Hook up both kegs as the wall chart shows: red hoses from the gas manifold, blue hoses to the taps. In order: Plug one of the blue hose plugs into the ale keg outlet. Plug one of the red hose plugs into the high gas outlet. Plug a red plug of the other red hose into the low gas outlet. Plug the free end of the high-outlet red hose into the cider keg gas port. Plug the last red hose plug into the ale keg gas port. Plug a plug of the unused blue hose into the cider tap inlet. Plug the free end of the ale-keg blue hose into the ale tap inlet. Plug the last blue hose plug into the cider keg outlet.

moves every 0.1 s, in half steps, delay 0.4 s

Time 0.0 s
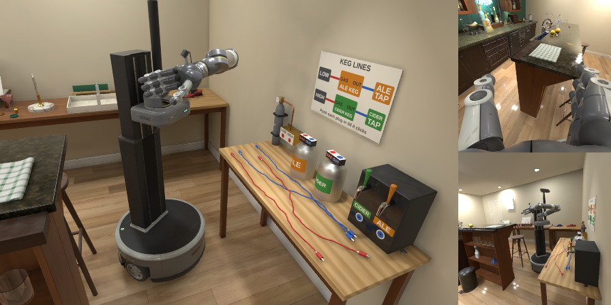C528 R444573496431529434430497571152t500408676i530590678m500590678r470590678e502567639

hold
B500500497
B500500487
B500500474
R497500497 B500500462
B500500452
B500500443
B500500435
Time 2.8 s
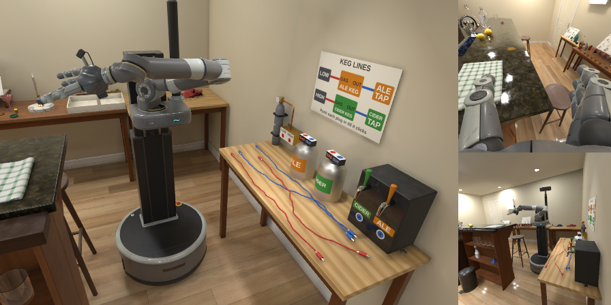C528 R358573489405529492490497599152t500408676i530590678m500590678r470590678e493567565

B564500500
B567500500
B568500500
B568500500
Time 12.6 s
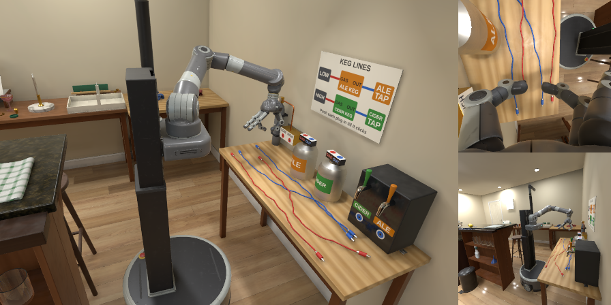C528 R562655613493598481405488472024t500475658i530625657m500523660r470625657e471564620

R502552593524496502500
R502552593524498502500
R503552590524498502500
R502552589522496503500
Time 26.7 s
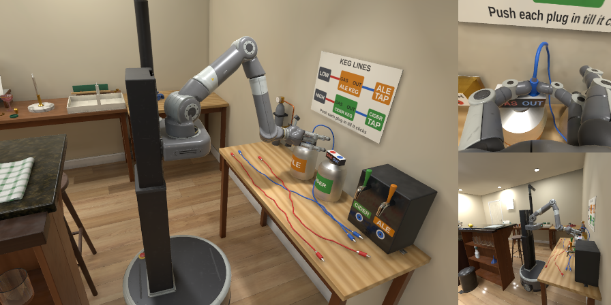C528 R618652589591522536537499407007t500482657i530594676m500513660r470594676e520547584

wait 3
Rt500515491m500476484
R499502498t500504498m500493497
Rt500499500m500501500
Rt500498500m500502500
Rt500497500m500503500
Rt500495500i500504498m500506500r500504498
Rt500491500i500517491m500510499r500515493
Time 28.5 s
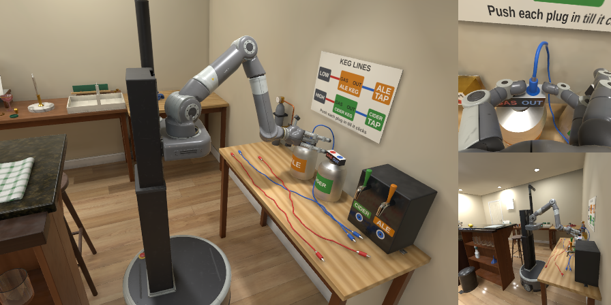C528 R618652589591522535537499407027t500473658i530615665m500524660r470615664e520546584

R479490488r500505495
R466486487498500501500
R455480487497498503500r500499500
R448476485494498506500e464456489
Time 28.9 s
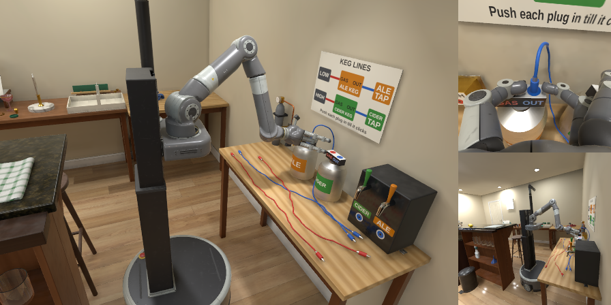C528 R617652589591522536537499407025t500474658i530623658m500523660r470621661e520546584

R446474485490496512500e450446486
R446474492485494516500e439434477
R447474496482492521500r500500501e430428466
R450474497479490525500
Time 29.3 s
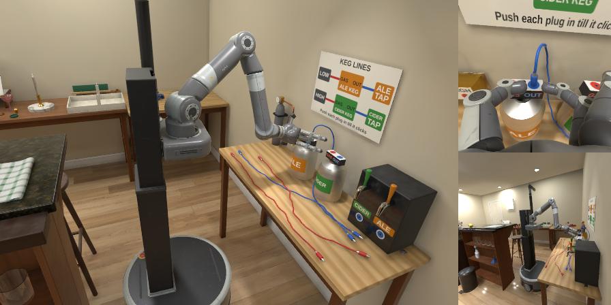C528 R610649587590524535537498407025t500474658i530624657m500523660r470625656e516540582

R453476498475490526500
R453476500474490528500r500499501
R454476502476490528500
R453476500476490528500
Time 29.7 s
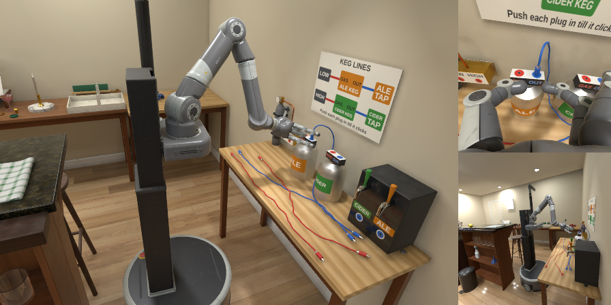C528 R598643584585538536541493409025t500474658i530625657m500523660r470625656e504526577

R454476502475490530500
R460478502478492527500
R475484501485494516500
R489492500492498507500
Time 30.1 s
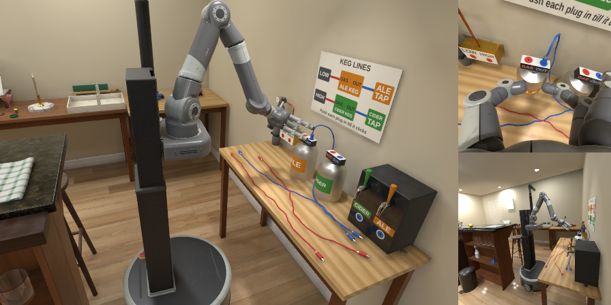C528 R589639584575557534549487414025t500474658i530625657m500523660r470625657e487512564

R495498504496498506500
R494496502498498505500
R493496498497500503500
R492500501497498503500
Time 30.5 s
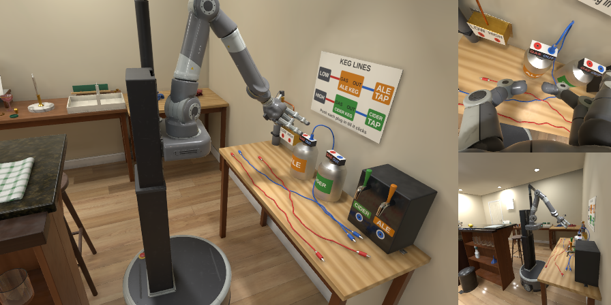C528 R578634584560575527558483420025t500474658i530625657m500523660r470625657e478505549

R491502503498498505500
R494500500498500505500
R495496498497498503500
R494494500495498504500
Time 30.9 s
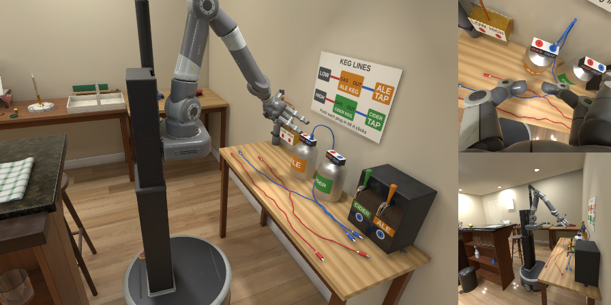C528 R577634584557578525559483421025t500474658i530625657m500523660r470625657e477504546

R494496500
R496500499497498503500
R494500500498498505500
R494496502498498505500e507500472
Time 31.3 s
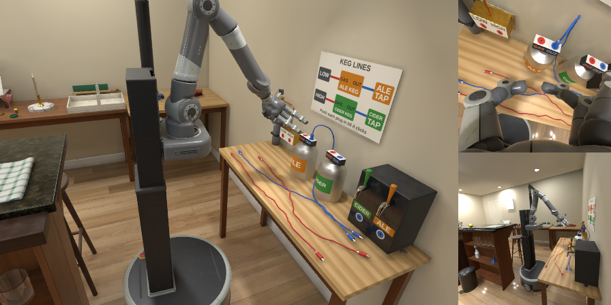C528 R576634584555580525560483422025t500474658i530625657m500523660r470625657e477504542

R492494501495496504500e503500473
R481492505488494509500e501498478
R471492508484490514500e497498486
R466498512483486517500
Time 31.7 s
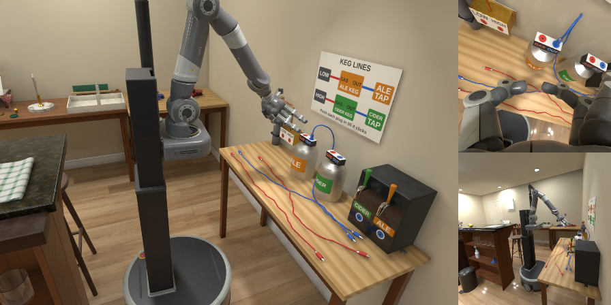C528 R574633584553582523561482423025t500474658i530625657m500523660r470625657e478504538

R464508519479480518500
R466516525478476514500
R470522530479474512500
R471526532478472510500
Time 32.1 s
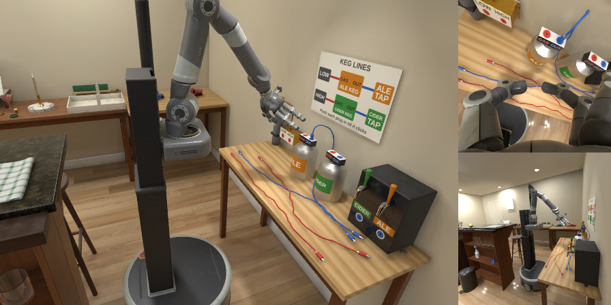C528 R571631584548586519565480426025t500474658i530625657m500523660r470625657e477503534

R471528532478472510500
R471530532478472510500
R471530532477472508500
R471528532479472507500
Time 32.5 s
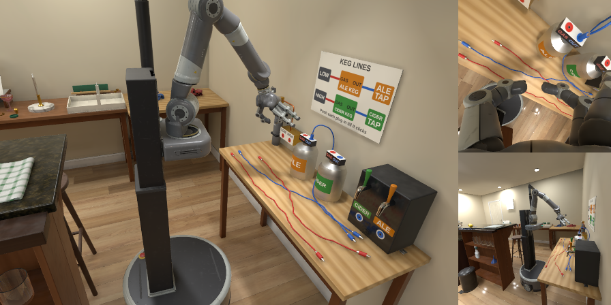C528 R563634589534593510579477443025t500474658i530625657m500523660r470625657e482504535

R471528532480472509500
R474530533480472509500
R475534532482472509500
R484538533488472509500
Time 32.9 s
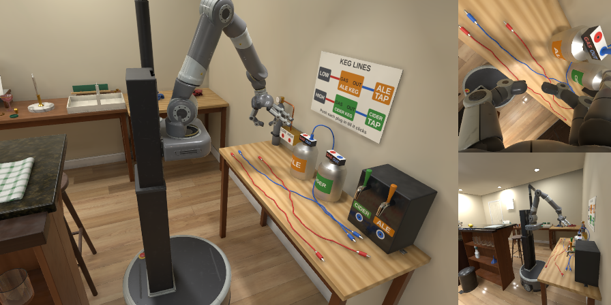C528 R556641596526596501591475466025t500474658i530625657m500523660r470625657e492508539

R496546536497474510500
R507556536506474511500
R519564540515474512500
R526570542522476513500e579556484
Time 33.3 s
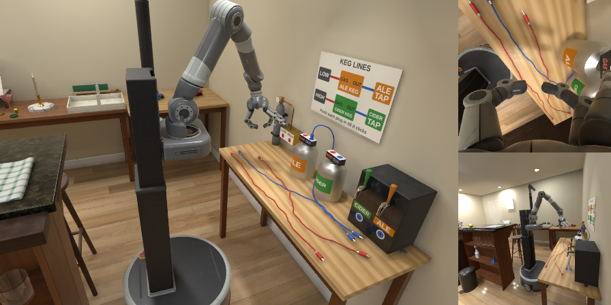C528 R550648603521597491597479491025t500474658i530625657m500523660r470625657e501513546

R529572540524476515500e587566475
R532574542526476514500e585574471
R532574542526478514500e585586465
R529572539526480512500e580594463
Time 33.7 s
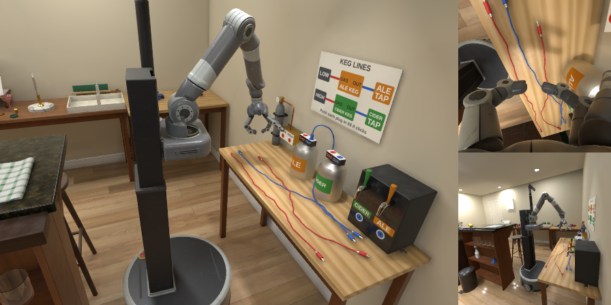C528 R551660612514599497598486511025t500474658i530625657m500523660r470625657e514522550

R527570533523482511500
R520562527518486508500
R513552519515490505500
R508538510
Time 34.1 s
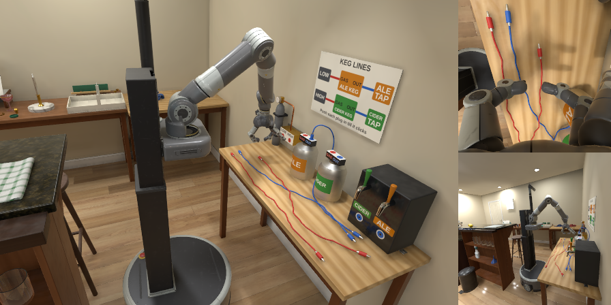C528 R557677622501599516596494527025t500474658i530625657m500523660r470625657e533539544

R505524502504498501500
R503512501
hold
R500500500
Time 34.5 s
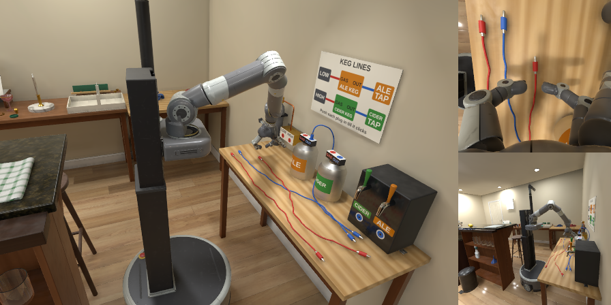C528 R561691628492596528592497538025t500474658i530625657m500523660r470625657e546557539

hold
R500500500
R501504502
R500514506
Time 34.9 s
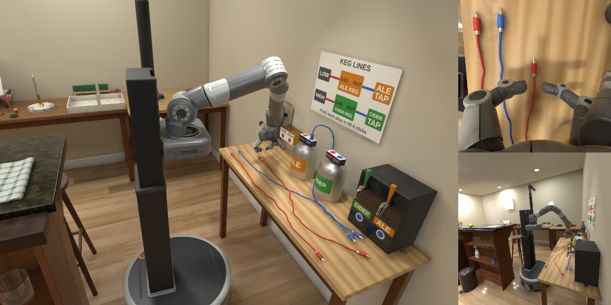C528 R562694629491595529592497539025t500474658i530625657m500523660r470625657e547561539

R497528514500498500500
R495546521502494499500
R495556521502494499500
R495554517500496500500
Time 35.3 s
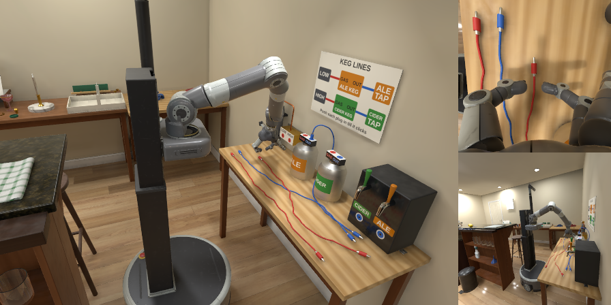C528 R562695629491595529592496539025t500474658i530625657m500523660r470625657e547561540

R496546512e509538518
R496536508
R499524503
R500514500
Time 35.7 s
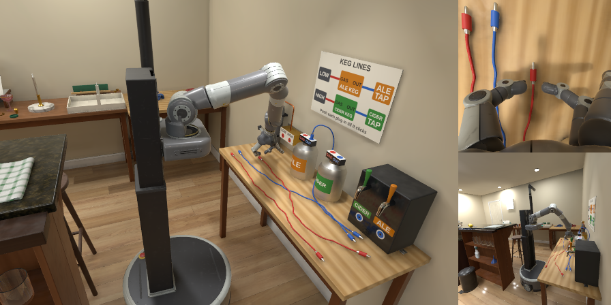C528 R561704633490595530591496542025t500474658i530625657m500523660r470625657e549569544

R502506499r500502498
hold
Rt500500501
hold
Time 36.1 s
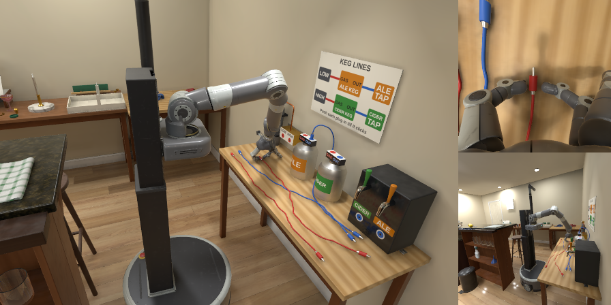C528 R560712635490595529590497543025t500474658i530625657m500523660r470625657e551575548

Rt500500502
Rt500504501m500495500r500499500
hold
Rt500504501
Rt500503501m500495501
Rt500503501
Rm500495500
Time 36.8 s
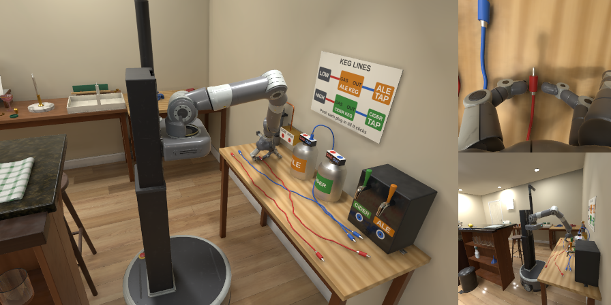C528 R560713635490595529591496542024t500475657i530625657m500523660r470625656e551575548

Rt500504500m500499499
Rt500506496i500497503m500487492r500501499
Rt500514491i500493506m500475483r500497502
Rt500520487i500493506m500467475r500493505
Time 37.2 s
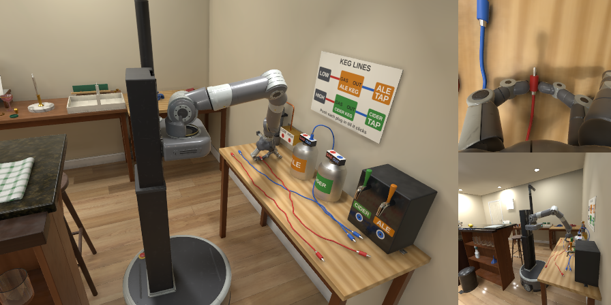C528 R561712635491595529590496542013t500479658i530625657m500516661r470622659e551575548

R497504499t500519488i500492506m500468477r500491508
Rt500520488i500492506m500468477r500490508
Ri500492506r500490507
R495506498499500504500i500492505
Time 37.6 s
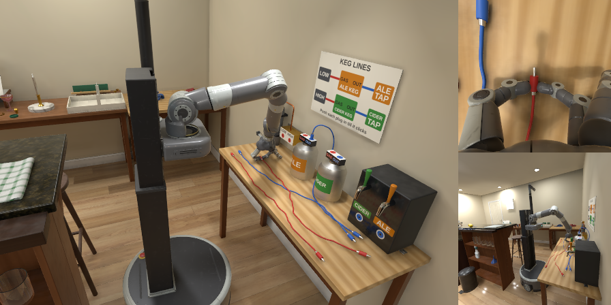C528 R561713635491595530590495542009t500481656i530622659m500513659r470622659e551575548

Ri500492505m500468476r500491507
Ri500492505r500492506
R495502498i500492505
R496498499r500489508
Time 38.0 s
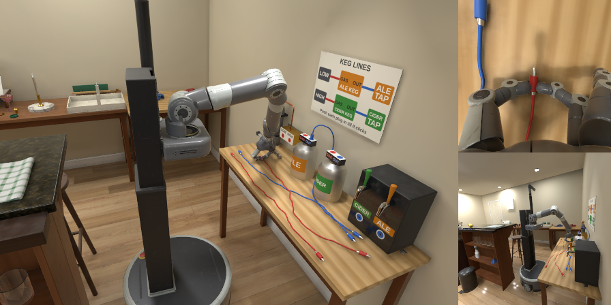C528 R561712635492595530590494542007t500482656i530612667m500513659r470619662e550574549

R496492499
R495480498
R495468498498504505500
R497458499499508504500
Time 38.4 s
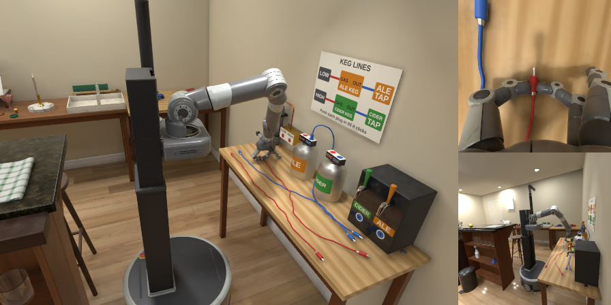C528 R561712635493595531590493542007t500482656i530603673m500513659r470617664e550574549

R495456498499514503500t500517490i500499500m500471481r500501499
R496460495499520503500t500514492i500496502m500476485r500499500
R494470496501526502500t500511494i500495502m500480489
R494478494501532502500t500512493m500479487r500504498
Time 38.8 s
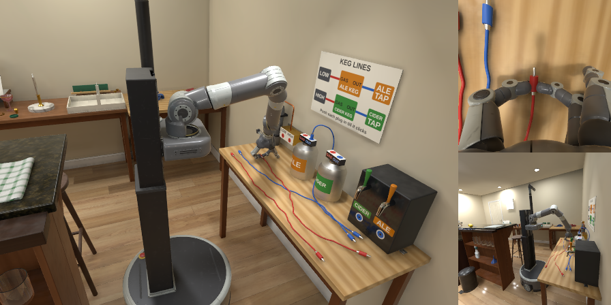C528 R560708634492595530591495541007t500482656i530600675m500513659r470605672e549570547

R494484494498534501500t500514491i500499500m500476484r500507496e473456527
R497486497498536501500t500517490i500499500m500473481r500508495
R501488497500536500500t500519488m500470478r500506496
R506486500500536500500t500520487m500467475
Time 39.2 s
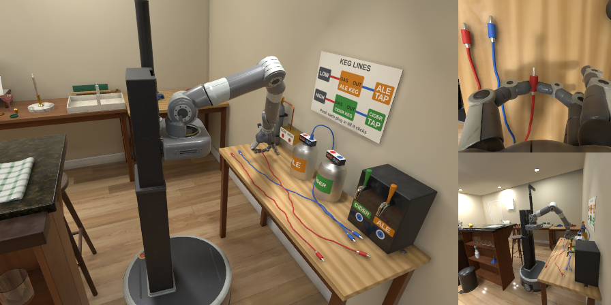C528 R560699634495595531596496527008t500482657i530596676m500513660r470599676e546561548

R509486501498536501500
R511486502498536501500t500522487m500466475
R511486502500536500500
R513486502500536500500
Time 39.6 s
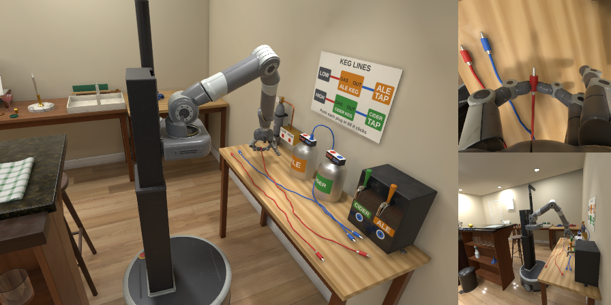C528 R559696633503595531600497500007t500482657i530594677m500513660r470604673e539551555

R514486503498536501500
R514486503497536499500
R513488502497536499500
R514486503500536500500
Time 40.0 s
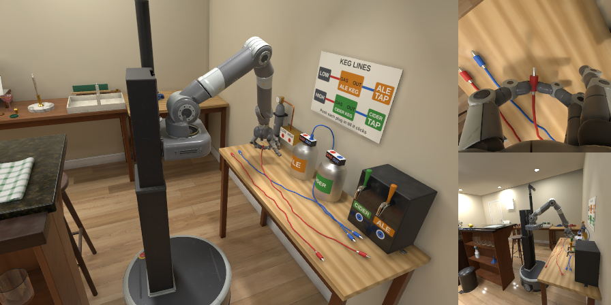C528 R562693633511595529596498472007t500482657i530594677m500513660r470603673e532545564

R518486504500536500500
R521486505498536501500
R524486508497536499500
R529486511497536499500
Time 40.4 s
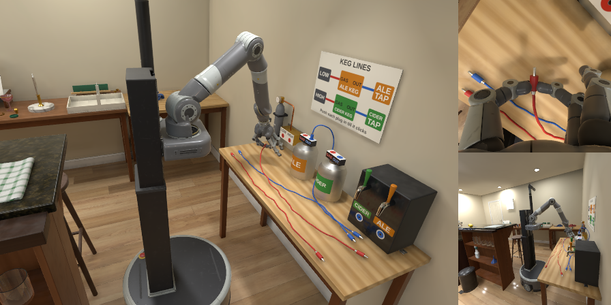C528 R565691633517595524586498449007t500483657i530594677m500513660r470603673e524541573

R532488512500534500500e488510521
R536490512500532500500e496514518
R541494513499528498500e500518519
R540498517499522498500e506522517
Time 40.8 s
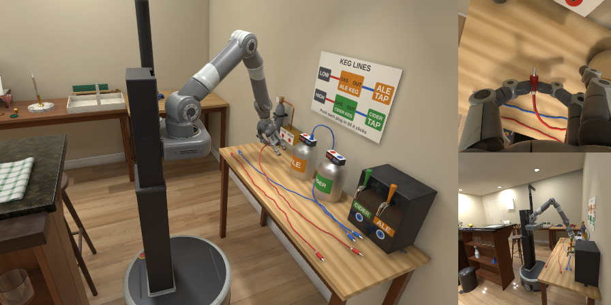C528 R570687635523596518566498425007t500483657i530594677m500513660r470603673e518540579

R538504516500514500500t500520487m500467476e509526514
R534506511500506500500t500518488m500470479e512524510
R527504509500502500500t500515491i500496501m500474484r500502499e512518504
R517504507t500512493i500495502m500479488r500501499e510514503
